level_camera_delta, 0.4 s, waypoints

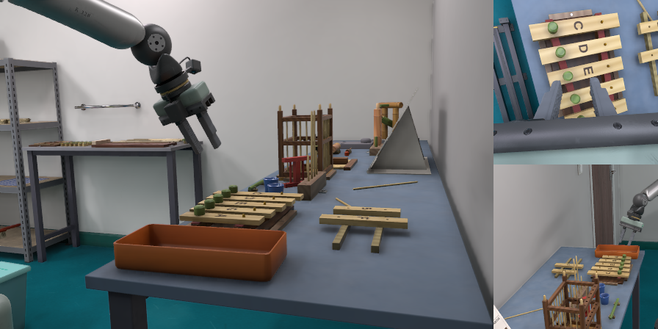R -87 83 933, 41 88 23, 85 -27 -46, 37. Camera 1072, 0 14 99, 100 3 0

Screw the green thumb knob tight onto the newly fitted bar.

done
